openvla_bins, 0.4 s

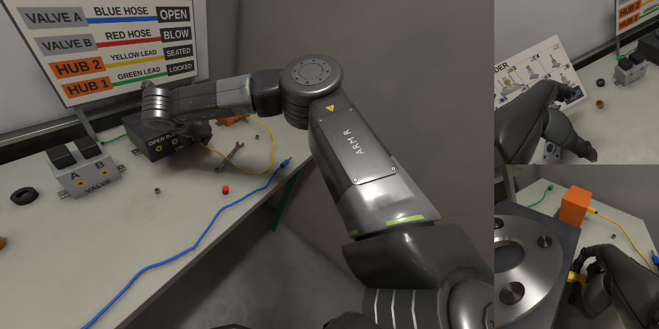R -174 -76 630, -30 49 82, 75 -41 52, 2, tips 16 35 105, 24 59 108, 7 45 62, -10 43 56, -22 42 51. L -449 87 125, 13 54 83, 67 57 -48, 96, tips 15 12 123, 21 -106 124, 4 -106 125, -13 -107 122, -28 -104 102. Base. Head -33 36. Camera 434, 10 -71 -70

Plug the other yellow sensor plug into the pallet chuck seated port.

126 125 130 127 130 129 0 129 131 127 129 124 125 128 128 128 128 128 128 128 128 128 129 128 128 128 128 128 255 128 128 128 128 128 128 128 128 128 128 128 128 128 128 128 128 128 128 128 128
